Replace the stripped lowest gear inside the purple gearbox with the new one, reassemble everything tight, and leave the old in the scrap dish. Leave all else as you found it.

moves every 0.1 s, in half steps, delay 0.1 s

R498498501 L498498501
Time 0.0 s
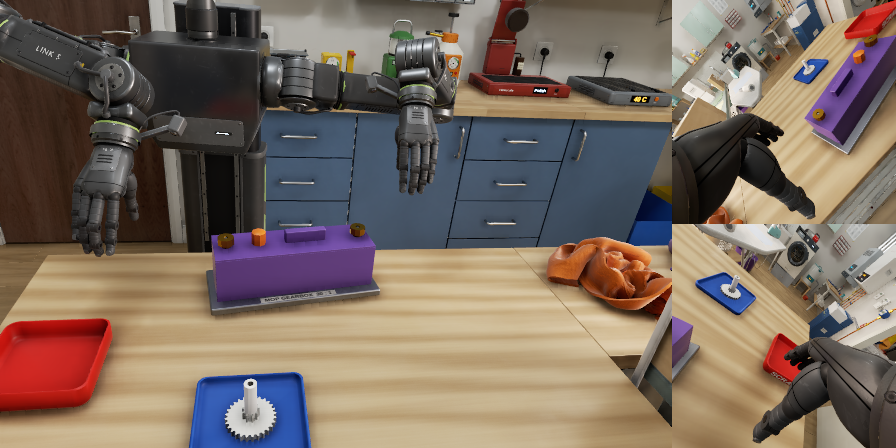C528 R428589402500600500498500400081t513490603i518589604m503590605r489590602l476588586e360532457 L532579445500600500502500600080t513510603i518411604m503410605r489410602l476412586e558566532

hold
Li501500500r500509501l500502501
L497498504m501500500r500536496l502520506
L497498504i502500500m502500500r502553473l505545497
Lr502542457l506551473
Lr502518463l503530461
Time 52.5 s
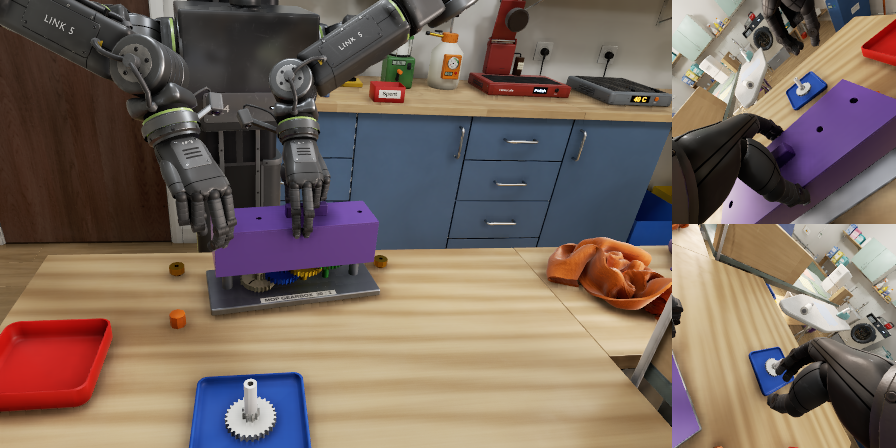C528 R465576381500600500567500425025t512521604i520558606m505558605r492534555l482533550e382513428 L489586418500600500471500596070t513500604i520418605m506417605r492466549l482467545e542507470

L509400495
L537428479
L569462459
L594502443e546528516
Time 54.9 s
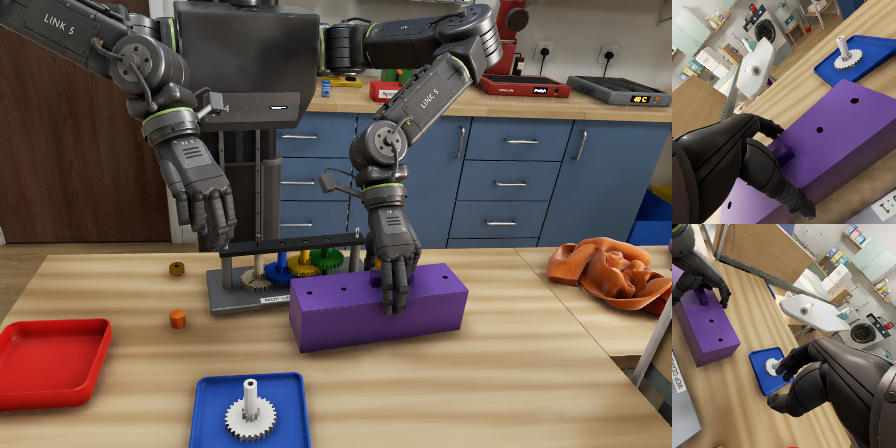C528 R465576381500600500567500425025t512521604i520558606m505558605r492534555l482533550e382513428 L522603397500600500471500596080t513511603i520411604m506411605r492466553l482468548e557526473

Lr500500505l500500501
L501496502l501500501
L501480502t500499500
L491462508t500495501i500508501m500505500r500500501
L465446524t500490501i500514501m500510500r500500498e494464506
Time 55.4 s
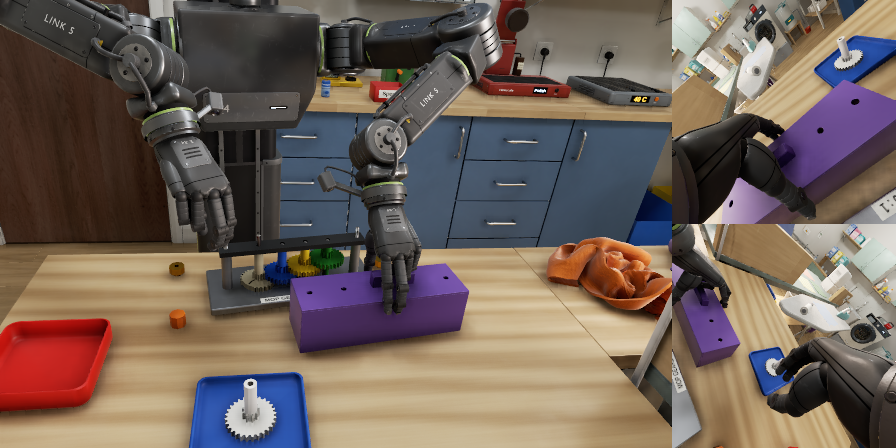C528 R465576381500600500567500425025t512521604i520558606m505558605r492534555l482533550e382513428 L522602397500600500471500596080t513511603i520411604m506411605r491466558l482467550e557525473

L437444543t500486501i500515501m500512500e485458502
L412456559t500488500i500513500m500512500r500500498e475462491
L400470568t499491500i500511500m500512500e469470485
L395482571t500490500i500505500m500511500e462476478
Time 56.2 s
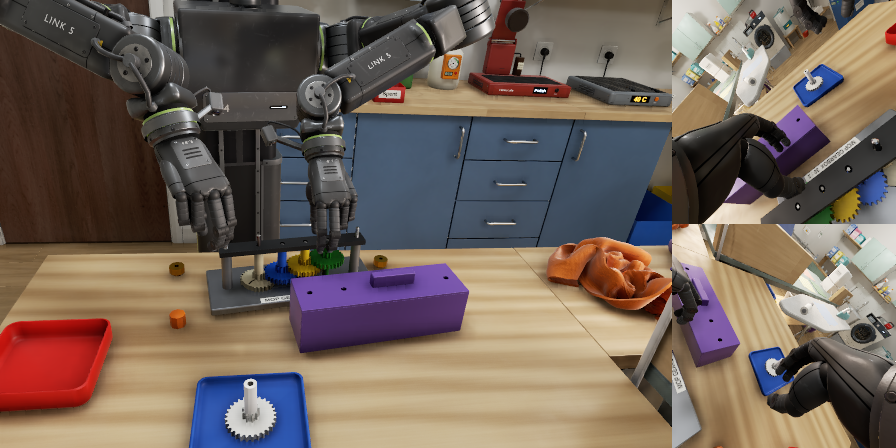C528 R465576381500600500567500425025t512521604i520558606m505558605r492534555l482533550e382513428 L497592413500600499471501596042t513488604i520434605m506433605r491466556l482467550e550515471

L464514525t500495500i500503500m500503500
L485512513t500499500i500499500m500501500
Li500499500
Lm500499500
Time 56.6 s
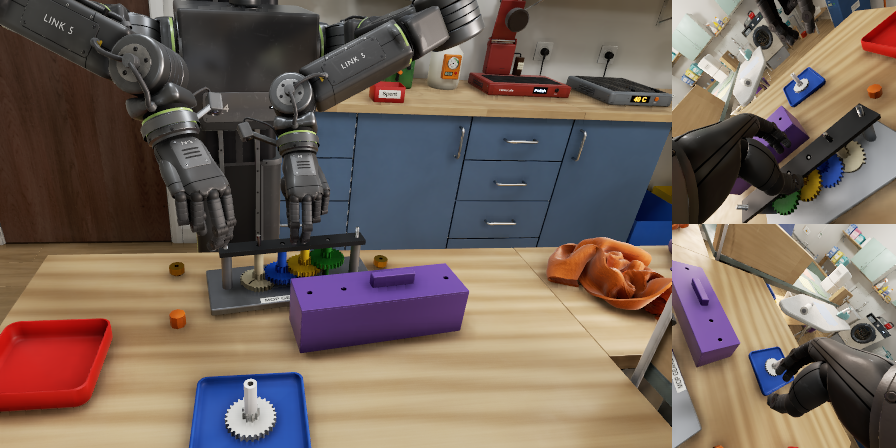C528 R465576381500600500567500425025t512521604i520558606m505558605r492534555l482533550e382513428 L489593418500600500471500596036t513485605i520436605m506436605r491466556l482467550e545516467

hold
hold
hold
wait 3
L499510503
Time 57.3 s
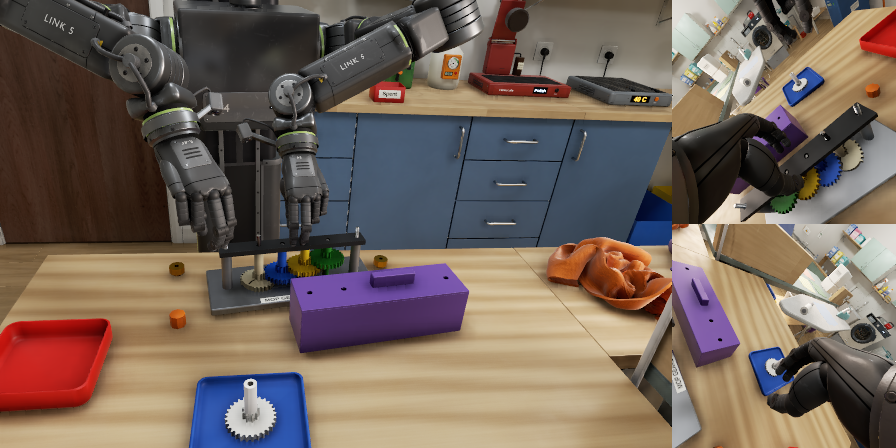C528 R465576381500600500567500425025t512521604i520558606m505558605r492534555l482533550e382513428 L489593418500600500471500596038t513486605i520435605m506435605r491466556l482467550e545516467

L501520502t500497500i500503500m500503500e493510492
L501528502t500491500i500509500m500508500
L501526502t500488500i500512500m500512500
L501518502t500497500i500501500m500501500
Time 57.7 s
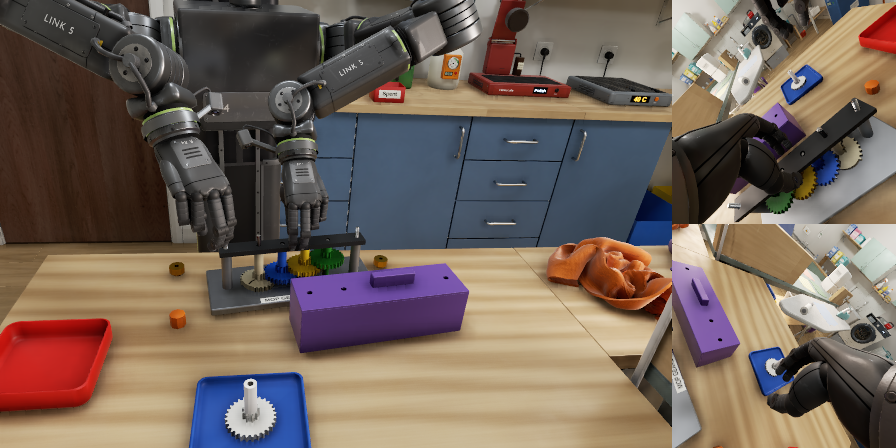C528 R465576381500600500567500425025t512521604i520558606m505558605r492534555l482533550e382513428 L489597418500600500471500596027t513481605i520441605m506440605r491466556l482467550e545517467

Lt501491498i499503499m500503499r500500498l500500499
Lt502484495i499506498m499506497l500500498
Lt502482494i499509498m499509497r500500497
Ll501500498
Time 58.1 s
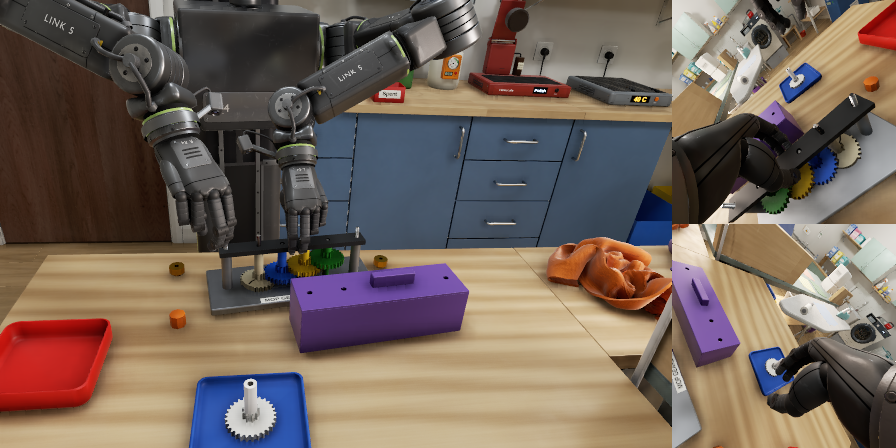C528 R465576381500600500567500425025t512521604i520558606m505558605r492534555l482533550e382513428 L489598418500600500471500596023t513478604i520442605m505442605r492466554l482467548e544519466

L499498503t501483495i499510497m500509497r500500498l501499498
L499482503r500500498
L499460503r500500498l500500498
L501434502
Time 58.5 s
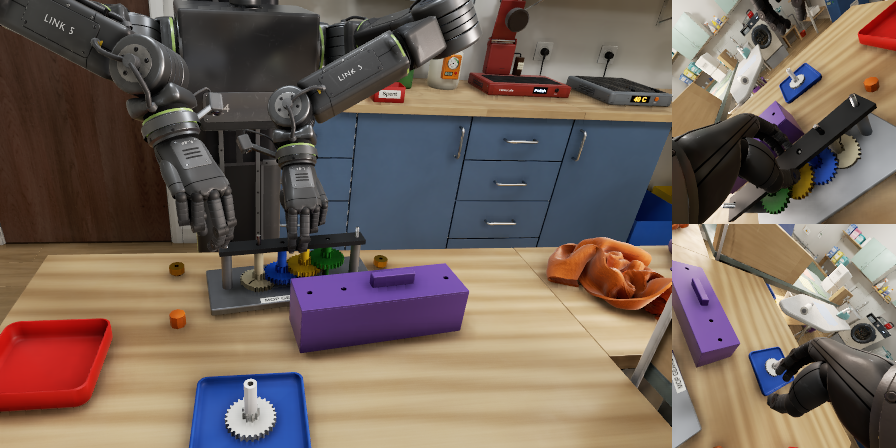C528 R465576381500600500567500425025t512521604i520558606m505558605r492534555l482533550e382513428 L489597418500600500471500596023t512478604i520443605m506442605r492466552l483466546e544518466

L504418500500498500500r500500498l500500498e506452527
L528412489500490500500
L554414474500480500500r500499498
L583430460500470500500e527472535
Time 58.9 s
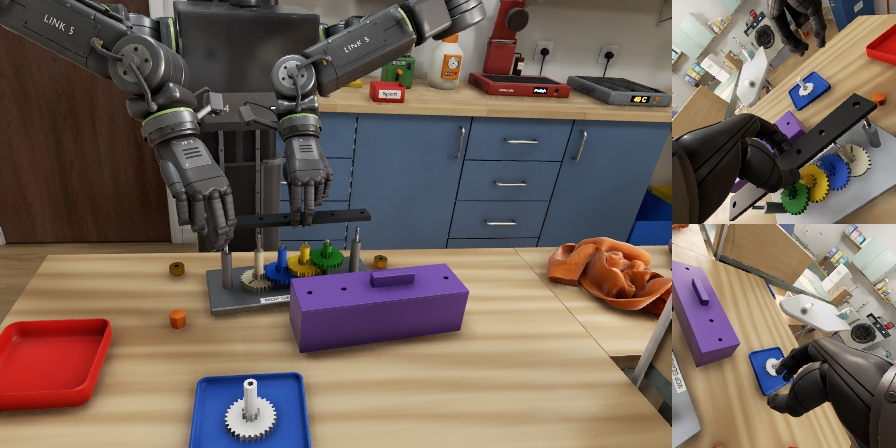C528 R465576381500600500567500425025t512521604i520558606m505558605r492534555l482533550e382513428 L491585417500600500469500595023t512478604i520443605m506442605r492466549l482467544e546512470

R505500504 L602448452500464500500e519468533
R516508521 L612464446500462500500e512476525
R532516540 L614472445500460500500t502482495i498509498r500499499l500499499e510486517
R554526568 L612478446499462498500
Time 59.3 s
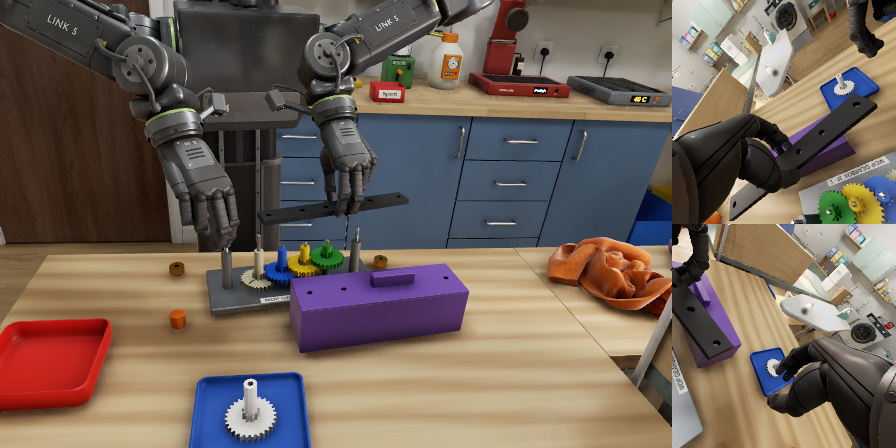C528 R466576382500600500567500425025t512521604i520558606m505558605r492534555l482533550e383513428 L507576409500600500451500587023t512478604i520443605m506442605r492466548l482466544e549506476

R575534589e565486489 L604484453499464498500
R587542602 L581498464499472498500
R590544607 L553508477499482498500r499499499l500499500
R591546609 L526512490499490498500
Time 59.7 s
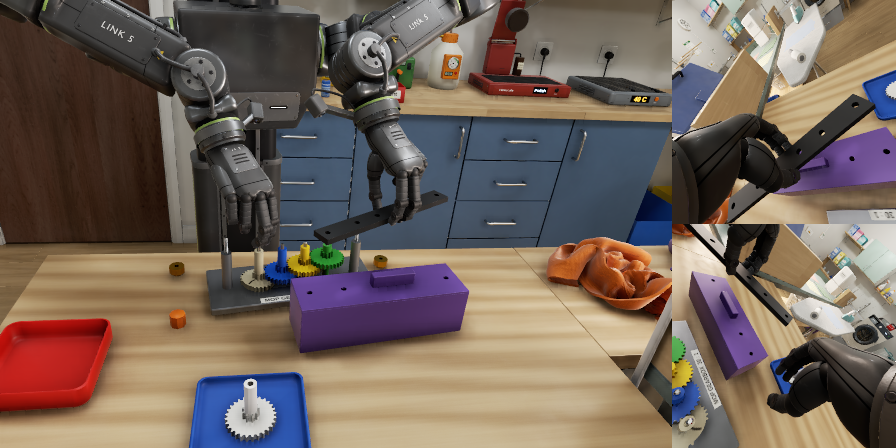C528 R478582395500600500566500425025t512521604i520558606m505558605r492534555l482533550e391511426 L522575401500600500435499576023t512478604i519442605m506442605r492465548l482465543e551507477

R590544610e603512488
R589544608e609514494 L501502502
R583540602
R569534585
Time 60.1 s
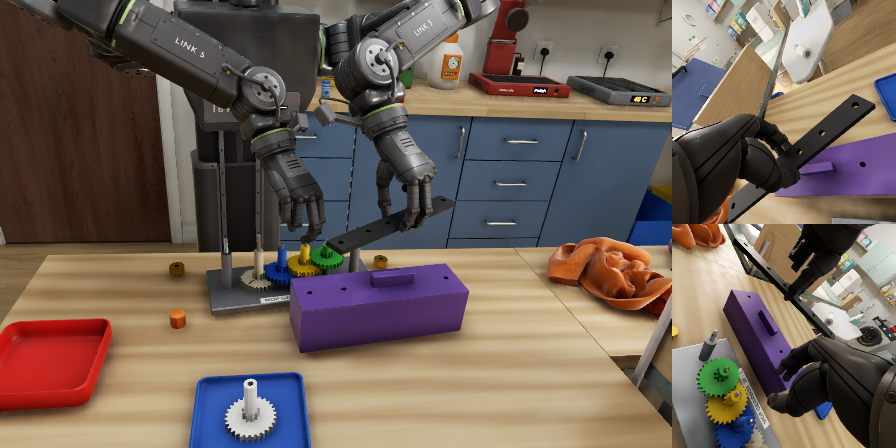C528 R493590412500600500566500425025t512521604i520558606m505558605r492534555l482533550e407512424 L524576400500600500433500574023t512478604i519442605m506442605r491464547l482465543e552508476

R550524564e563528497
R528514537e537524497
R513506518e516518496
hold
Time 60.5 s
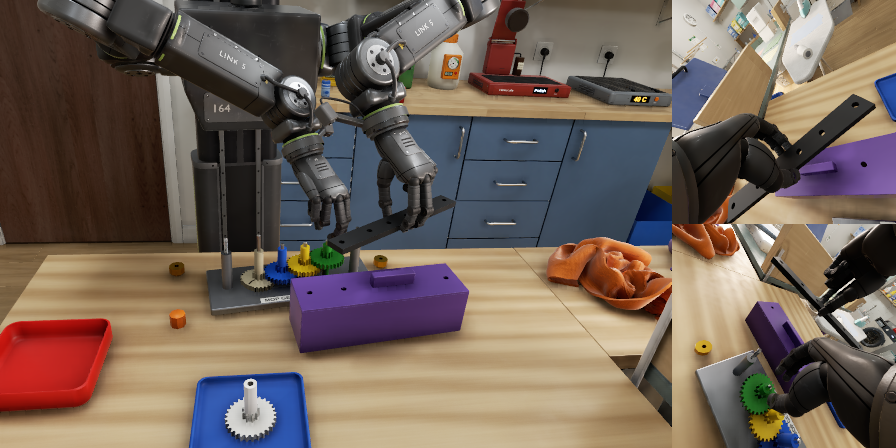C528 R502594422500600500566500425025t512521604i520558606m505558605r492534555l482533550e419515424 L525576400500600500433500574023t512478604i519442605m506442605r491464547l482465543e552508476

hold
R498498501498500501500
hold
hold
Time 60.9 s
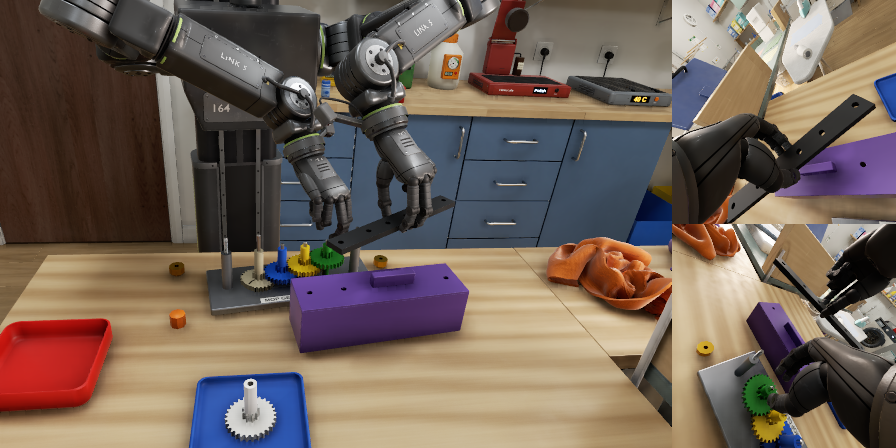C528 R502594422500600500567500425025t512521604i520558606m505558605r492534555l482533550e420516423 L524576400500600500433500574023t512478604i519442605m506442605r491464547l482465543e552508476

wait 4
L497498502
hold
hold
R497516502
R498532501t500503500i500495500m500497500
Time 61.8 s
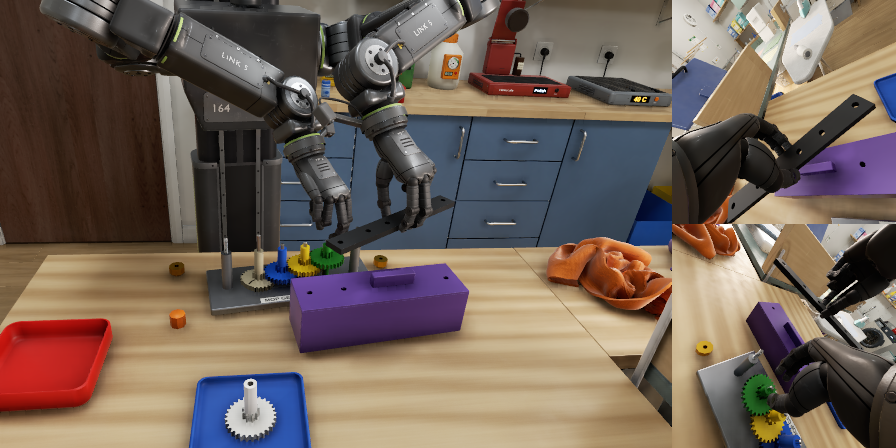C528 R502594422499600500567500425025t512521604i520558606m505558605r492534555l482533550e420516423 L524576400500600500433500574023t512478604i519442605m506442605r491464547l482465543e552508476

R499542503502498499500t500505500i500493500m500494500e501546486
R499540503t500505500i500493500e496554484 L498498501
R498528501t500504500i500493500m500494500e495546487
R497514502499500498500t500504500i500493500m500494500
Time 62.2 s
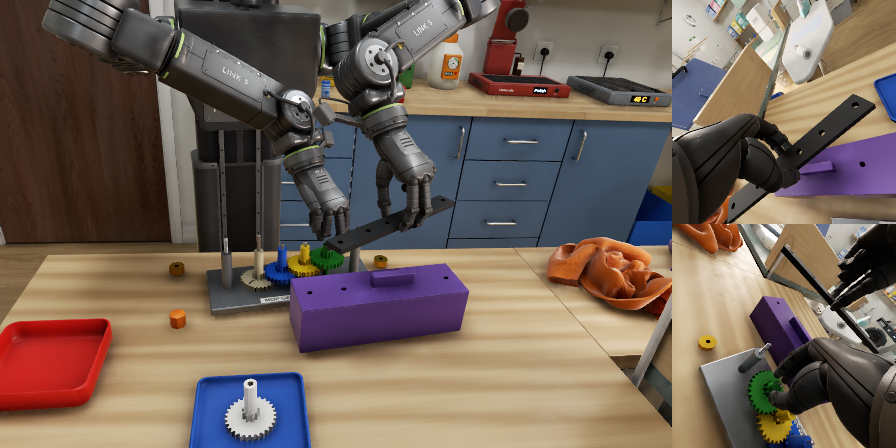C528 R502599422500600500567500426015t512525604i520552606m505553606r492534555l482533550e420522422 L524576400500600500433500574023t512478604i519442605m506442605r491464547l482465543e551508476

Rt500504500i500493499m500494500
R497500504t500501499i500497498m500499499
Rt501507498i499495498m500497498r500500499l500500499
R497496504t501512496i498493497m500494496r500500497l501500498
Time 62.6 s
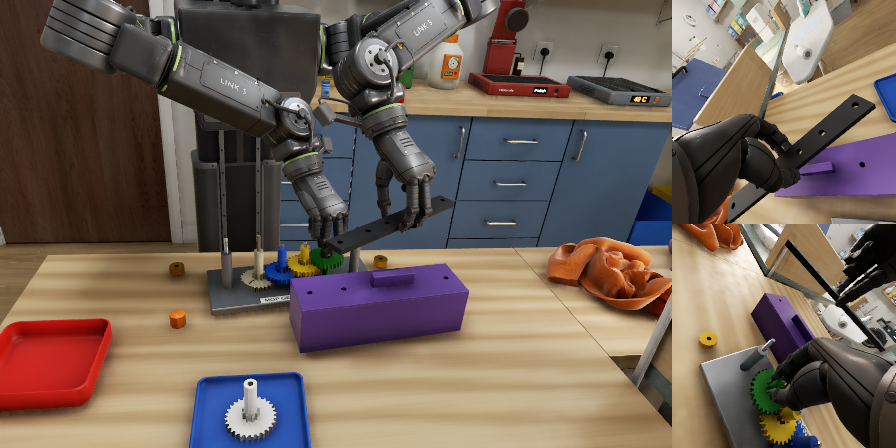C528 R502601422500600500567500426009t513527605i521547606m505549606r492534556l482533550e420525421 L524576400500600500433500574023t512478604i519442605m506442605r491464547l482465543e551508476

R497478504t502514495i498491497m500493496
R498454501l501500498
R498424501m499492497r500500498l501500498
R493406495r500500498e476444514
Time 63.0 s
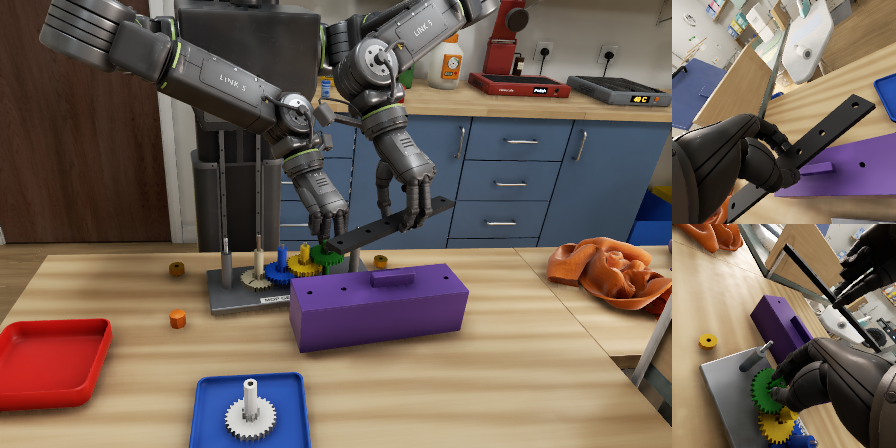C528 R502599422500600500567500426006t513529604i521547606m506549605r492534553l483533548e419523421 L524576400500600500433500574023t512478604i519442605m506442605r491464547l482465543e551508476

R476410470r500500498l500500498e453450510
R456426438e433460508
R437462409m500494497r500500498l500500498
R426496393
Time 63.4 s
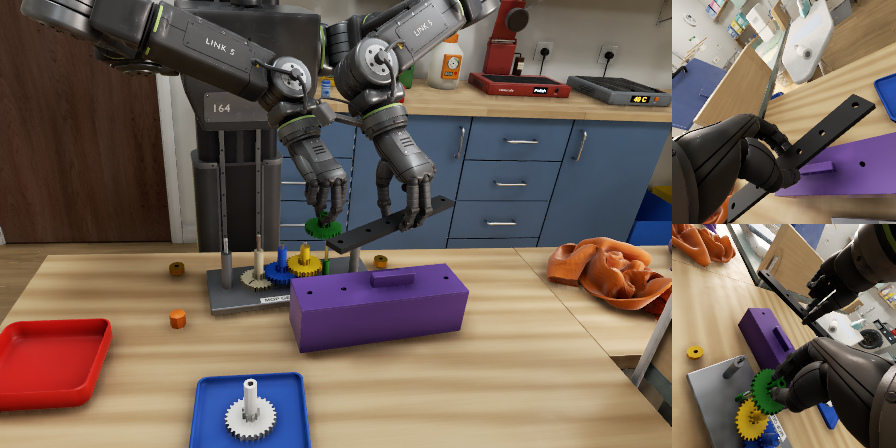C528 R499585418500600500567500426006t513529604i521546606m505548605r492533551l482533546e412515423 L524576400500600500433500574023t512478604i519442605m506442605r491464547l482465543e551508476

R421524388
R422542390r500501498l500501499
R429564402e449544492
R440586419
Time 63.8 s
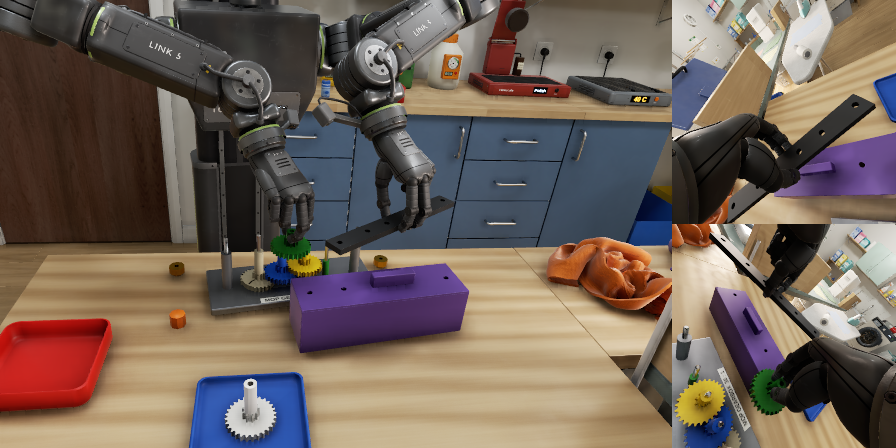C528 R487586401501600500567500426006t513529604i521546606m505548605r492534549l482533544e399518422 L524576400500600500433500574023t512478604i519442605m506442605r491464547l482465543e551508476

R461606446
R479616471
R492602491
R498580501t501510497i498494498m500495498r500501500l500501499
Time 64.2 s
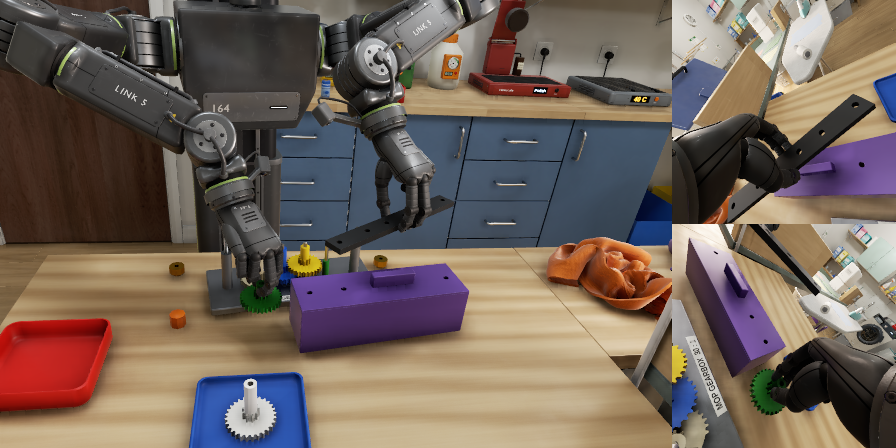C528 R479602389500600500567500426006t513529604i521546606m505548605r492534548l482534544e395528420 L524576400500600500433500574023t512478604i519442605m506442605r491464547l482465543e551508476

R499548503t500503499i499498499m500498499l500501500
Rt500499500i500501500m500501500r500499500l500500501
R499508503t500499500i500501500m500501500r500499500l500499500
Rt500499500i500502500m500502500l500499500
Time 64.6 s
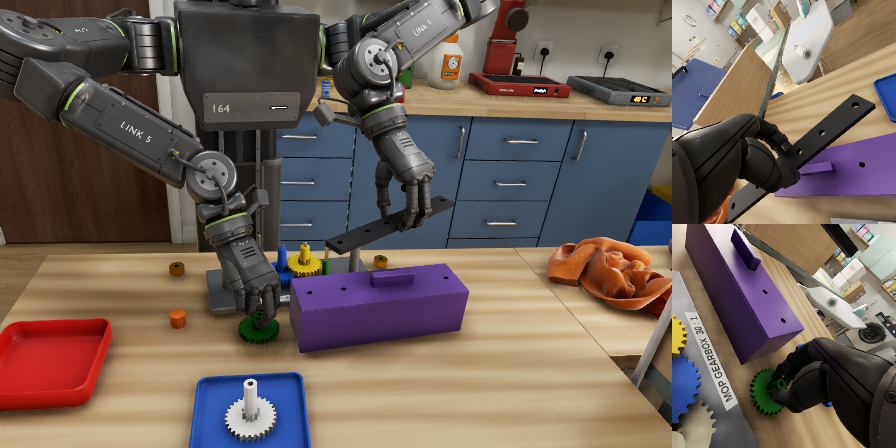C528 R479613389500600500567500426008t512527604i521547606m505549605r492535548l482535544e396535419 L524576400500600500433500574023t512478604i519442605m506442605r491464547l482465543e551508476

Rt500498500i500502500m500503500
Rt500494500i500507500m500507500r500500501l500500501
Rt500493500i500510500m500507500r500499502l500500502
Rt500496501i499508500r500500504
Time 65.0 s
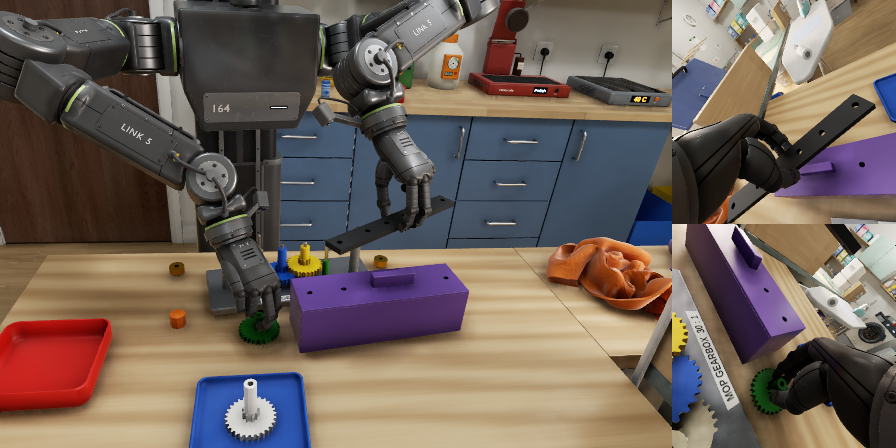C528 R479613389500600500567500426015t512524604i521551606m505553605r492534548l482534544e396535419 L524576400500600500433500574023t512478604i519442605m506442605r491464547l482465543e551508476

Rl501499505
R499494503i499501500r500500502l501499504
R499476503r500500502e505478502
R500450504l500500501e500462504
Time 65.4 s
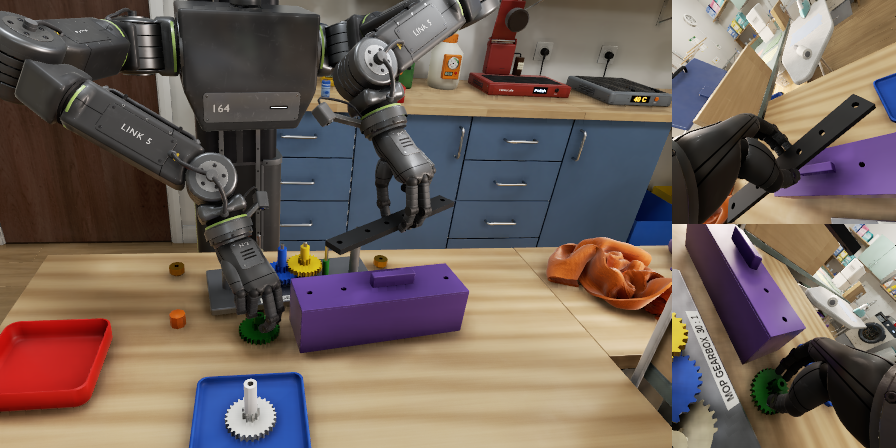C528 R479613389500600500567500426025t512520605i520559606m505558605r492534552l482533548e396535419 L524576400500600500433500574023t512478604i519442605m506442605r491464547l482465543e551508476

R507418521r500500502l500500501
R517398543
R532408576r500500502
R545436603e531456506
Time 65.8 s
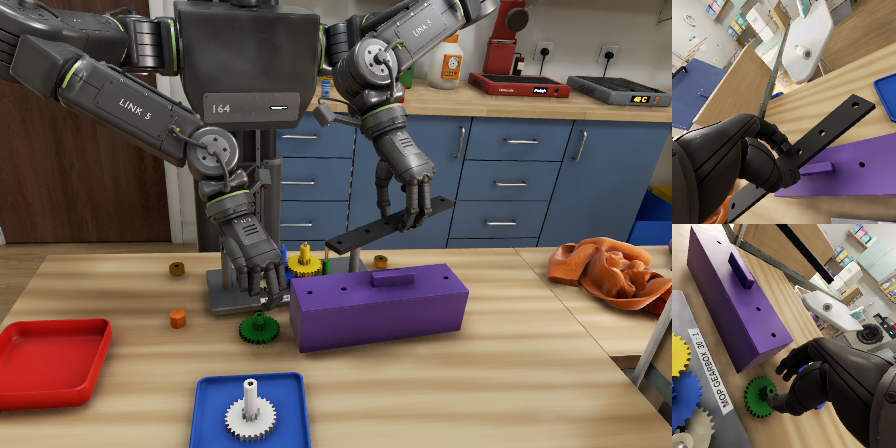C528 R480602391501600500567499426025t512520605i520559606m505558605r492533554l482533550e395528420 L524576400500600500433500574023t512478604i519442605m506442605r491464547l482465543e551508476

R554466624
R556484627
R547494609
R534498584
